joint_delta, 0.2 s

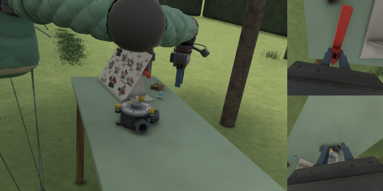R joints 91 87 -98 123 -94 84 90, 570 -525 262, 0 0 -100, -81 -58 0, 40. L joints 90 22 -123 62 107 -60 102, 973 181 68, 0 0 -100, -92 40 0, 24. Torso joints 805. Base. Camera -203 -1248 596, 60 72 -36, 79 -61 9

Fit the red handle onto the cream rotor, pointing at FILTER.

R499500499499499499499500 L522478505517505481536476 T501 B500500500
